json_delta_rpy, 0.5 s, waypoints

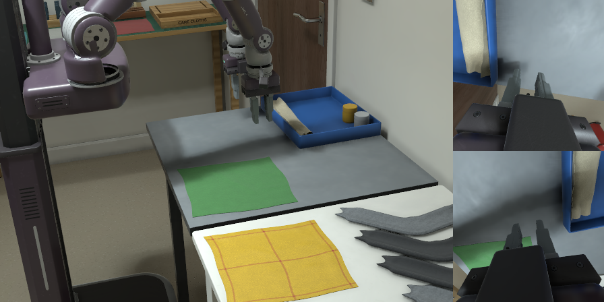R 495 -101 88, 3 0 -100, 100 -1 3, 28. L 497 101 86, 3 0 -100, -100 1 -3, 28. Base. Camera 18 -1647 766, 21 88 -43, 97 -25 -5

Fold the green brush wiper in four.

{"right": {"position": {"x": -42.0, "y": 8.6, "z": -11.1}, "rotation": {"roll": 0.0, "pitch": 1.5, "yaw": 0.0}}, "left": {"position": {"x": -41.7, "y": -7.2, "z": -11.3}, "rotation": {"roll": 0.1, "pitch": 1.2, "yaw": 0.0}}, "base": {"forward": -0.4, "left": -1.3, "turn_left": 0.0}}
